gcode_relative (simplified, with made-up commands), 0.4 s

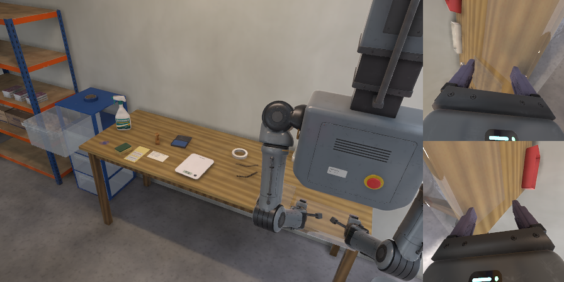R 351 -119 843, 82 -1 -57, 57 -1 82, 80. L 353 117 841, 82 -1 -57, -57 1 -82, 80. Base. Camera -855 92 1949, 77 34 -54, 42 -91 3

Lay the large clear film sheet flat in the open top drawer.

T1 G91 G1 X-68.6 Y0.3 Z-2.8
T2 G91 G1 X-68.5 Y0.4 Z-3.3
